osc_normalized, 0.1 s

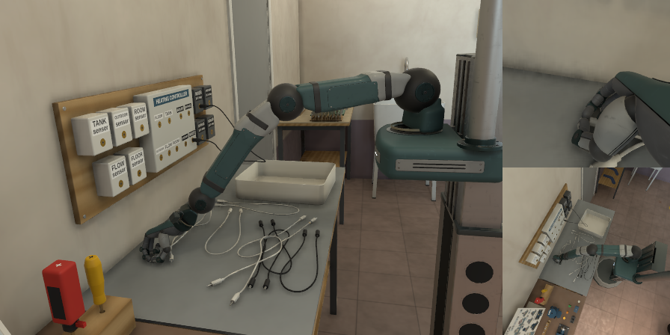R 762 248 -4, 15 48 -86, 96 -29 0, 0, tips 18 35 105, 19 52 107, 6 44 65. Base. Camera 173 1135 566, 28 -92 -28, -96 -28 -5

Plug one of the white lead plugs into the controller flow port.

[0.000, 0.000, 0.000, 0.000, 0.000, 0.000, 0.71, -0.003, -0.019, 0.006, -0.004, 0.036, 0.000, 0.000, -0.007, 0.012, 0.000, 0.000, 0.000]
